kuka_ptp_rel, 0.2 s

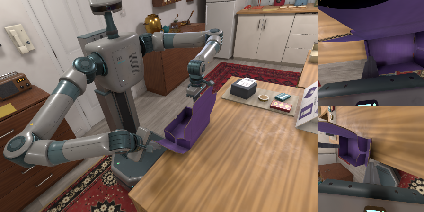R joints 50 66 -58 114 107 -64 36, 500 -229 879, 0 66 -75, 1 -75 -66, 0. L joints 90 29 -97 114 87 -84 86, 525 98 881, 0 0 -100, 0 -100 0, 0. Torso joints 667. Base. Camera 897 -593 1488, -56 59 -58, 78 61 -13

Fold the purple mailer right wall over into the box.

R: PTP_REL {A1 6.31, A2 -4.44, A3 -1.96, A4 3.48, A5 -6.32, A6 -7.01, A7 11.55}
R: GRIP(0.1)
L: GRIP(0.1)
